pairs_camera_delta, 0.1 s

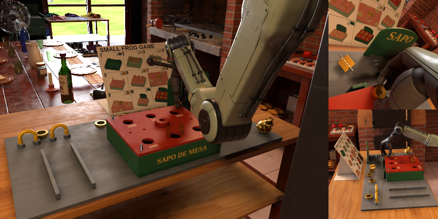R 55 -31 1117, -3 92 40, 28 -38 88, 28, tips 16 32 148, 30 79 149, 7 78 149, -13 52 67. Base. Camera 522, 3 -92 -39

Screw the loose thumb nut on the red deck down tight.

position x=+0 y=+1 z=+0 rotation rx=+0.1 ry=-5.7 rz=-2.0 grip=+1 thumb thumb_x=+1 thumb_y=-1 thumb_z=+0 index index_x=+0 index_y=+0 index_z=+0 middle middle_x=+0 middle_y=+1 middle_z=+0 ring ring_x=+0 ring_y=-2 ring_z=+4 | base forward=+0 left=+0 turn_left=+0.0
